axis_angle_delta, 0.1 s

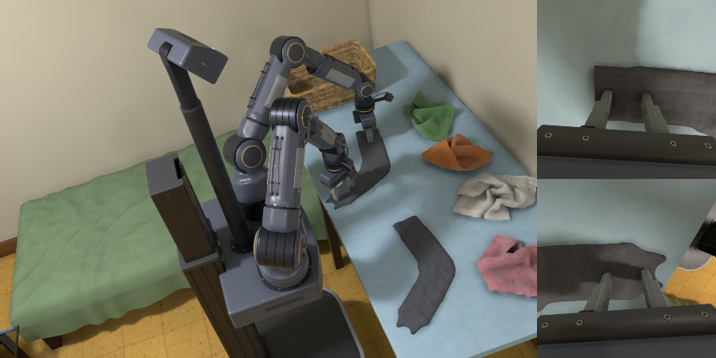R 323 135 821, 0 0 -100, -91 -42 0, 40. L 512 359 819, 0 0 -100, -18 -98 0, 40. Base. Camera 40 -1160 2201, 4 73 -68, 94 -25 -22

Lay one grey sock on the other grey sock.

right position: 0.0 0.0 -0.3
left position: 0.0 0.0 -0.3
base: 0.0 0.0 0.0
